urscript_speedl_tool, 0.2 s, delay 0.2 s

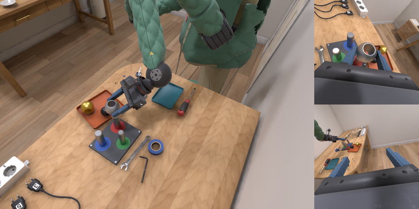R -215 421 1041, -38 24 -90, -92 4 40, 110. L -138 547 404, -78 58 -24, -39 -15 91, 55. Camera 694, 3 79 61, 100 -4 0

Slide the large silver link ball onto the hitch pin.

speedl(in_tool([0.000, 0.000, 0.000, 0.00, 0.00, 0.00]), a=5) # right
rq_move(0) # right
speedl(in_tool([-0.003, -0.006, 0.003, 0.00, 0.00, 0.00]), a=5) # left
rq_move(150) # left
